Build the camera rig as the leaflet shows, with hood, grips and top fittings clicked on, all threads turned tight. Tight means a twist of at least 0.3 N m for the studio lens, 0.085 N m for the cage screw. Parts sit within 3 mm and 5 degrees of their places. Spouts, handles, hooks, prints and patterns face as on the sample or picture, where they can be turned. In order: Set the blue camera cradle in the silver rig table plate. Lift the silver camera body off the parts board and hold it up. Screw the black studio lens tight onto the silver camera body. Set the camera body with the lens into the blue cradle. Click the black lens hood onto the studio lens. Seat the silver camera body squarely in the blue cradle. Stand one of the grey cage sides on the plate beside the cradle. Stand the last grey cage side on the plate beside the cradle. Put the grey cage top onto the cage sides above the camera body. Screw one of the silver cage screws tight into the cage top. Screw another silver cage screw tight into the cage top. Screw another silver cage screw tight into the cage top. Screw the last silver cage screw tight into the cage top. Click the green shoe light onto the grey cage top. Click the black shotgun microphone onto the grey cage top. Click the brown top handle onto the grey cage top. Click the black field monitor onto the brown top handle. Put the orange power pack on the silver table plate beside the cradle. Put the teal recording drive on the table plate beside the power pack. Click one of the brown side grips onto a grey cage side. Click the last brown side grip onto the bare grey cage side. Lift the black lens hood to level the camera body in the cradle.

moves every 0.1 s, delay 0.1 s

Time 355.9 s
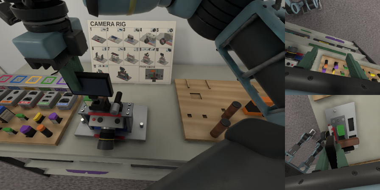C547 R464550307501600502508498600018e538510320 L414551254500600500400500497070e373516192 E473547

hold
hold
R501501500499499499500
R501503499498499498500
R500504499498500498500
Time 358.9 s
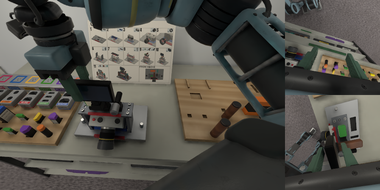C547 R464556307503600500507500600043e538514321 L414551254500600500400500497070e373516192 E473547

R500484500
R501471500
R503459501500502500500
R513458504501507501500e514470490
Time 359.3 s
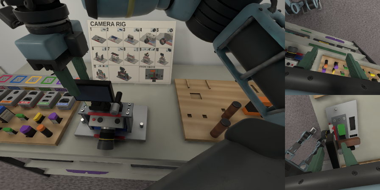C547 R464549307503600500507500600043e537511320 L414551254500600500400500497070e373516192 E473547

R534474512502517502500e539473498
R553489517503526502540
R561499519503528502540
R560504517503525502540
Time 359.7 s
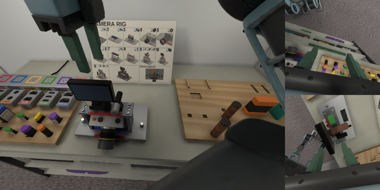C547 R478537311501600503530497595051e552501319 L414551254500600500400500497070e373516192 E473547

R559508514503523502531
R560511512503522501500e562508497
R561513512502520501500e561511493
R560513511502519501500e559516490
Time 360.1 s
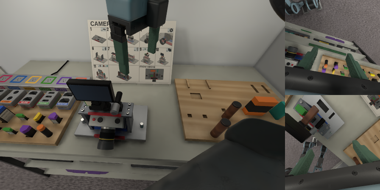C547 R503540318499600508561495579096e579504320 L414551254500600500400500497070e373516192 E473547

R560515510502518501500e558520486
R560516508502516501500
R560516508502515501500
R560517508502515500500
